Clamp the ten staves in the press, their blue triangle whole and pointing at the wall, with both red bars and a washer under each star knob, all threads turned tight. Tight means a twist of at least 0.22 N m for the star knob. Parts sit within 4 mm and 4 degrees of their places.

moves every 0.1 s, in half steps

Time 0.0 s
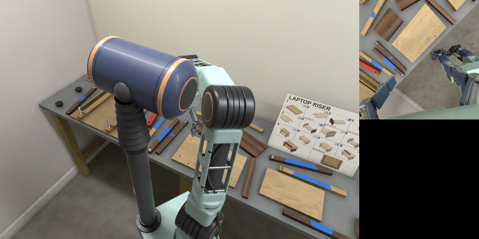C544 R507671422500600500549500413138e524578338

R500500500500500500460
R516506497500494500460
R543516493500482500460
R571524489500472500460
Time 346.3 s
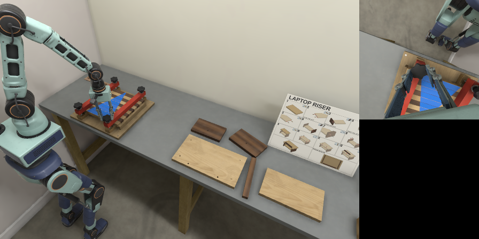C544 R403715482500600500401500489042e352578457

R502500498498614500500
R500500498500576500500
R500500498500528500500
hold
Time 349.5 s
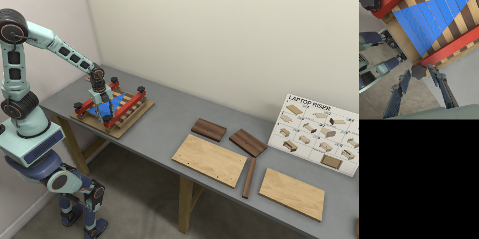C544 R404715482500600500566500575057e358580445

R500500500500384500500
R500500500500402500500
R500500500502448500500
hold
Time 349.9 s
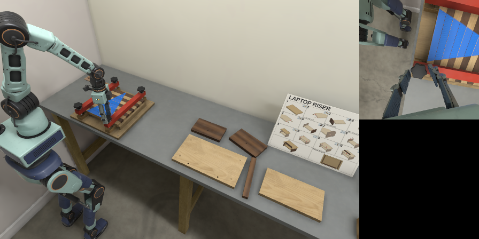C544 R404715481500600500505500600057e359580441

R500500500500500500500
hold
hold
R500500500500500500478
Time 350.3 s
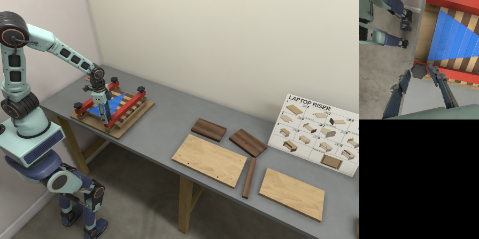C544 R404715481500600500504500600057e359580441

hold
hold
hold
hold
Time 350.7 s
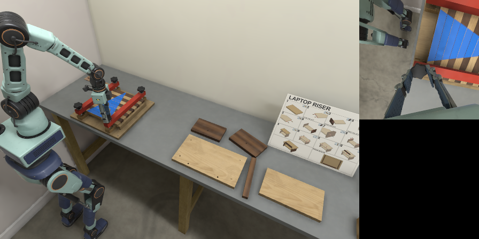C544 R404715481500600500504500600042e359580441

hold
R500502500500518500500
R500502500500562500490
R500502500500600500500
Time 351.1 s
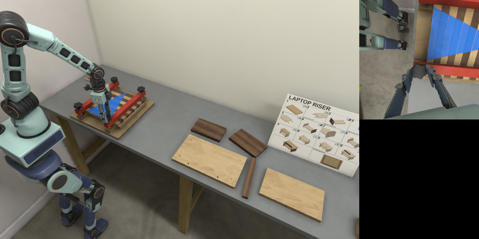C544 R404715481500600500524500597042e359580442

R500502502500616500500
R500502502500618500500
R500502502500614500500
R502502502500616500500
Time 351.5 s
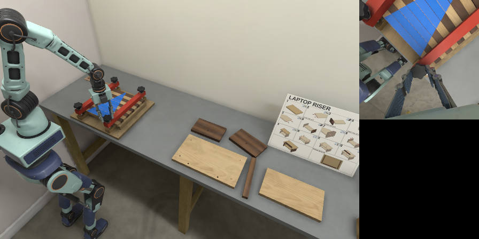C544 R404715481500600500589500545042e356579447

R502502502500616500500e497498512
R502502502500614500500
R502502502500616500500
R504502502498618500500
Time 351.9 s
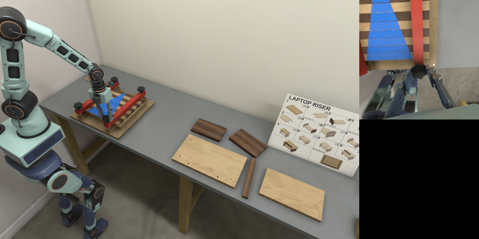C544 R403715481500600500592500461042e355579450

R504502502498616500500
R504502502500616500500
R504502502500618498500
R504502502498618498500
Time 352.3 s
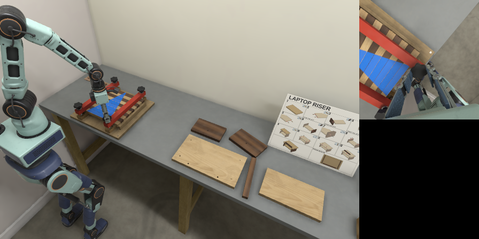C544 R403715481500600500539500408042e354579453

R504502500498616500500
R504502500498616500500e500500506
R504502498498616498500
R504502498498606500500
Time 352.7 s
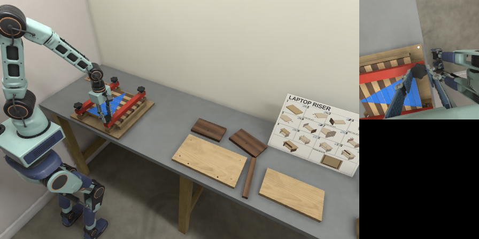C544 R403715482500600501446500416042e353579455

R504500498498586500500
R504500498498566500500
R504500498498556500500
R502500498498556500500
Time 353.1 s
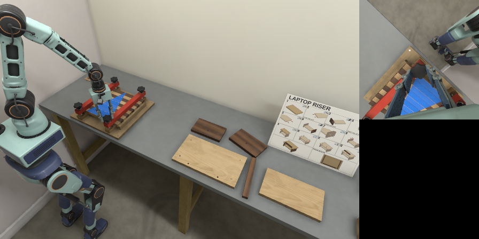C544 R403715482500600501410500455042e352578456

R502500498498558500500
R502500498498550500500
R502500498498528500500
hold
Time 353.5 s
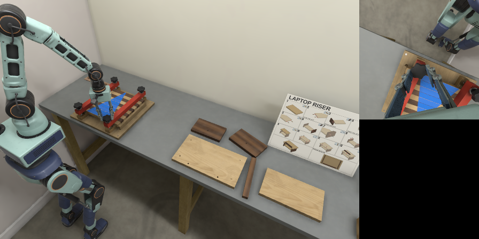C544 R403715482500600501401500485042e352578457

hold
R502500496498504500515
hold
hold
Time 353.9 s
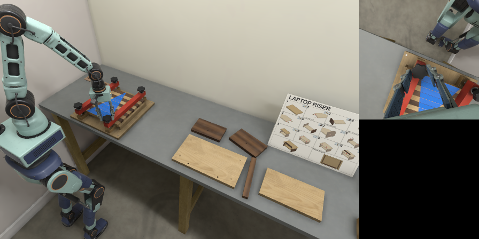C544 R404715481500600500401500486054e352579457

R500502502500502500500
hold
R500500500
hold
hold
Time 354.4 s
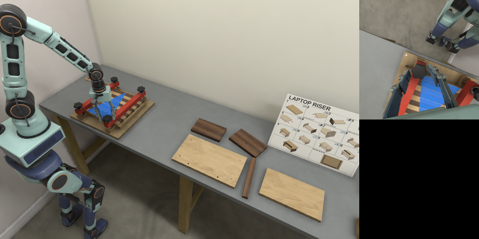C544 R404715481500600500401500487057e352579457

R502474504
R505450510500496500500
R519446535500488500500
R536456563500480500500
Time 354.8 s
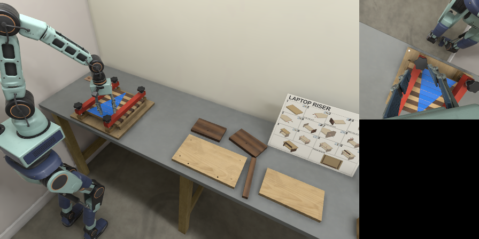C544 R407705487500600500402500481057e348577456

R546474580500476502500
R550488586500472500500
R552494586500472500500e556524534
R552494586500472500500e556528534
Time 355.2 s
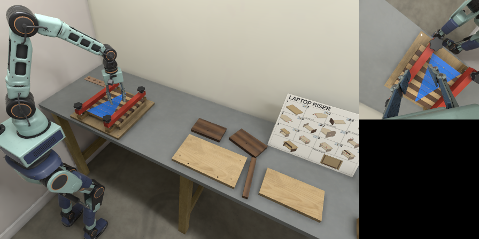C544 R418702506499600499408499461057e357581463

R552494586500472500500e551530538
R550494586502472498500e547532540
R550494588502472498500e547536540
R550494586502474498500
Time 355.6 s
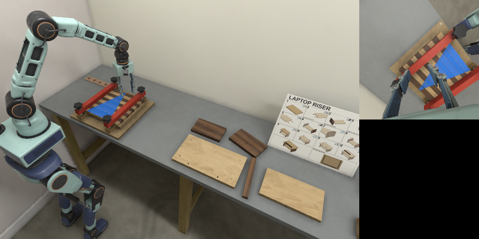C544 R428701525500600499418499442057e369589472

R550492588502472498500
R550492588500472500500
R552496586500472500500
R548502582502474498500
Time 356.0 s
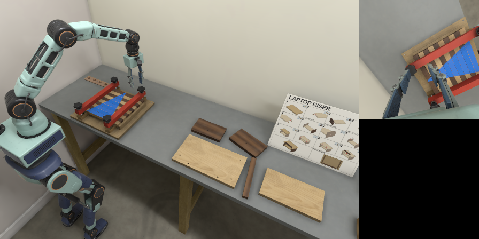C544 R438700542499600499430498428057e380602484

R534518557502484498500
R518532531502492498500
R509526511502496498500
R504510502
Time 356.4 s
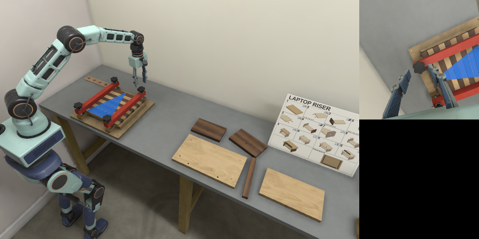C544 R443705550500600500437499422057e384610490

R500502500
hold
hold
hold
R498518502500502500500
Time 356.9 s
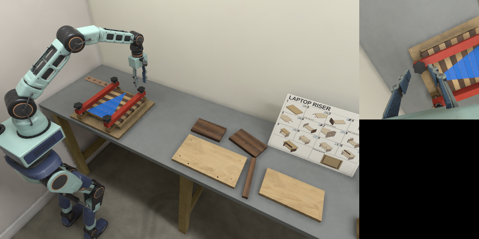C544 R443705550500600500437500422057e384610489

R496534504
R496538502
R498530500
R500528500
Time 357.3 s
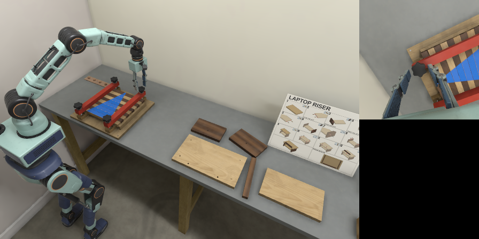C544 R442712550500600500436500423057e385612491

R500526502
R500516500
R500504500
hold
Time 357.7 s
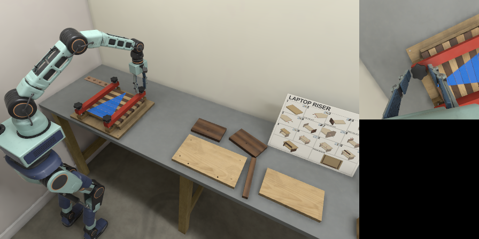C544 R442716550500600500436500423057e386613491

R500500500500502500475
hold
hold
hold
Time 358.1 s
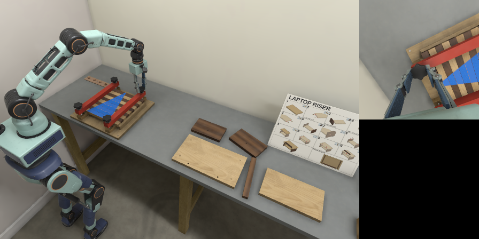C544 R442716550500600500436500423042e386613491

hold
hold
hold
hold
R500500500500516500500
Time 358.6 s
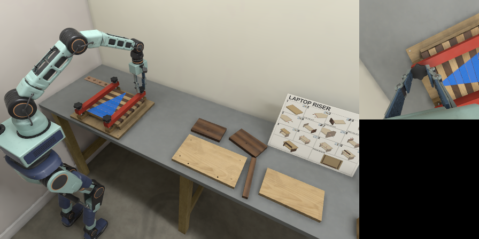C544 R442716550500600500435500424042e386613491

R500500500500532500500e500500502
R500500500500542500500
R500500500500544500500
R500500500500544500500
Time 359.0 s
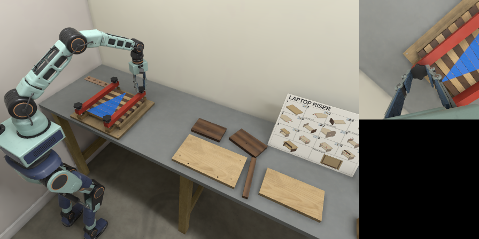C544 R442716550500600500416500445042e385613492

R500500500500540500500
R500500500500526500500
hold
hold
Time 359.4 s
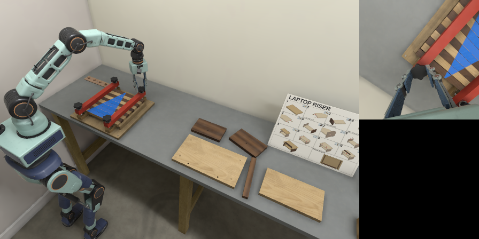C544 R442716550500600500410500457042e384613493

R500500500500506500515
hold
hold
hold
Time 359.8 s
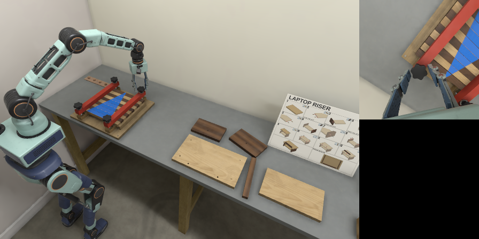C544 R442716550500600500409500459057e384613493

hold
hold
R498474502
R492450505500496498500
R468442520500482498500
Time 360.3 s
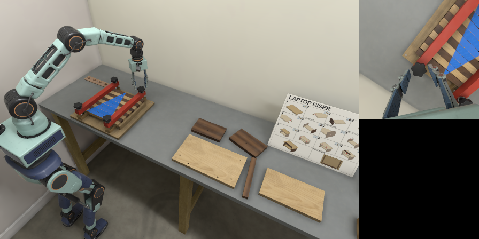C544 R442712551500600500409500459057e382611493

R441450534498466500500
R425468545498456500500
R416484548500452500500e472480504
R416490550500452500500
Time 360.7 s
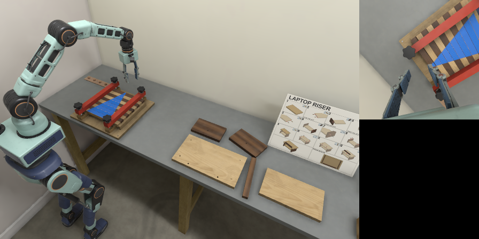C544 R428703558501600500423501436057e375605493

R418490548500452502500
R414490550498450502500
R416490550498452500500
R414492550500452500500
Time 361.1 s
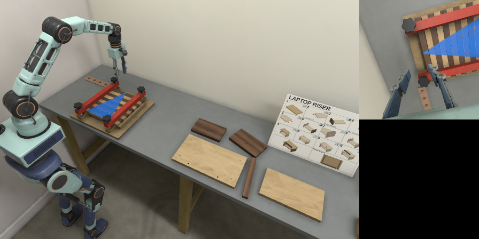C544 R408700570501600499456500410057e369603496

R420498546500454502500
R446516532500468502500
R473534516500484502500
R490528505
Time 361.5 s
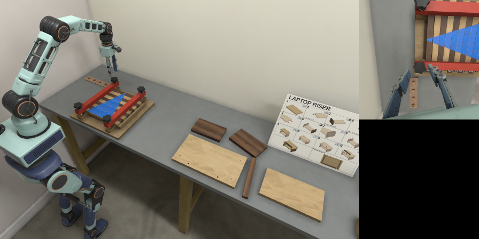C544 R395704577501600499479499402057e366604500

R498512502502498500500
hold
hold
hold
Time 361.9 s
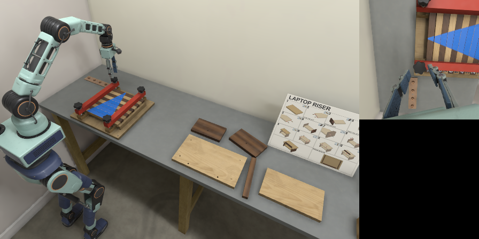C544 R395705578501600500480500402057e366604500

hold
R498516500
R496532500
R496538500e512512507
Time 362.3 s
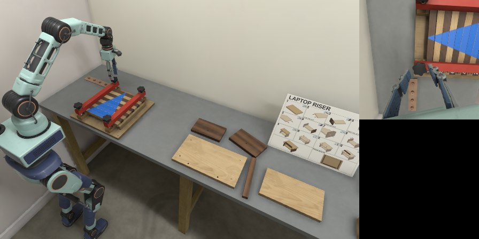C544 R395708577501600500480500402057e366605501

R498530500
R500528500
R500526500
R500516500
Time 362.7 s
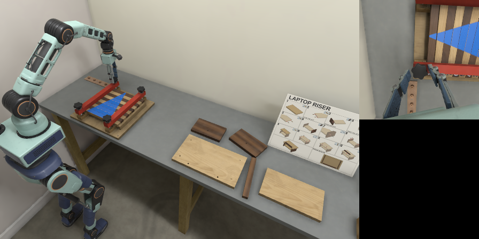C544 R394715578501600500480500402057e368607502

hold
hold
R500500500500500500475
hold
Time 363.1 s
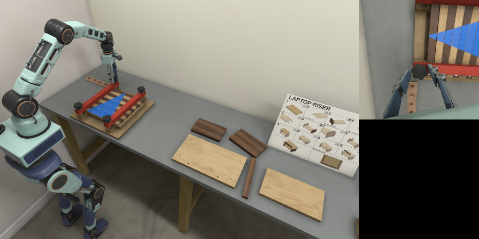C544 R394715578501600500480500402055e368608503

hold
hold
hold
hold
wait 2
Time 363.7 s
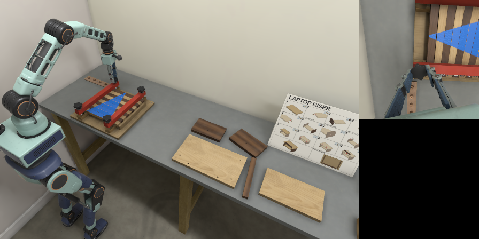C544 R394716577501600500480500402042e368608503

R500500502500516500500
R500500502500534500500
R500500502500542500500
R500500502500542500500
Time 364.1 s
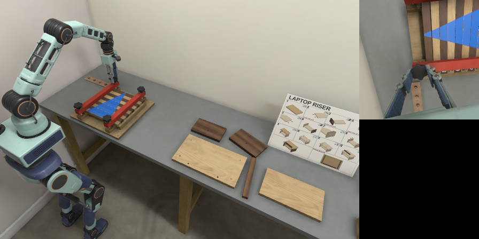C544 R394716577500600500462500407042e367607503

R500500502500542500500
R500500502500542500500
R500500502500528500500
hold
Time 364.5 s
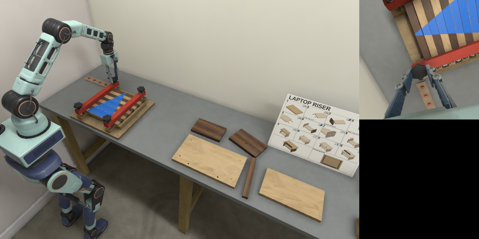C544 R394716577500600499442500419042e365607504

hold
R500500502500506500515
hold
hold
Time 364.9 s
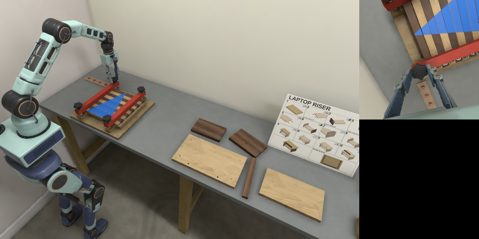C544 R394715577500600499441500419046e365607504

hold
hold
hold
R500472498
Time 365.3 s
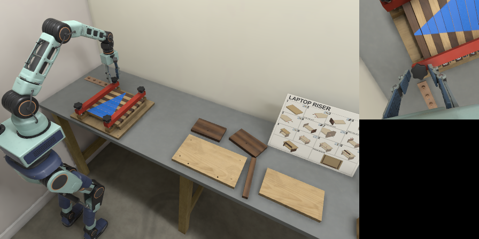C544 R394715577500600499439499420057e365607505

R500444498
R495420488502500500500
R486412475
R475418454
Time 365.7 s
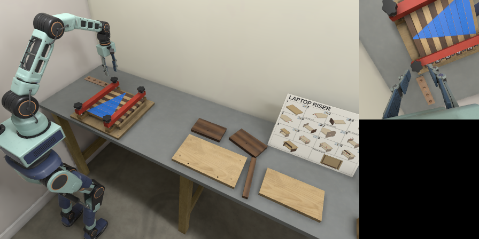C544 R392698574500600501440501420057e361600498

R466432437e471440434
R468454440
R477468454
R488486477
